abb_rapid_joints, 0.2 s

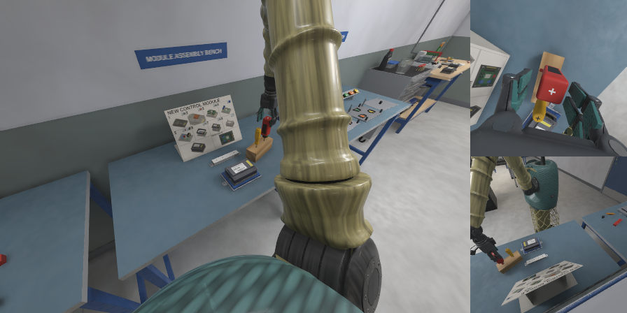R joints 146 18 -45 98 18 -45 24, 576 -731 1063, 3 -3 -100, -99 -12 -3, 70. Torso joints 659. Base. Head -43 42. Camera 111 -58 1514, 54 -51 -67, -68 -73 0
MoveAbsJ [146.2,18.4,-45.1,97.9,17.8,-44.8,23.9], vmax, fine, tool0;
g_MoveTo 69.7;
Set_torso [658.9];
Set_base [0.0,0.0,0.0];
Set_head [-43.1,42.1];

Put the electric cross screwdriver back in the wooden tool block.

MoveAbsJ [148.2,16.6,-46.5,96.6,17.1,-48.9,24.5], vmax, fine, tool0;
g_MoveTo 70.3;
Set_base [0.0,0.1,0.0];
Set_head [-42.9,42.0];
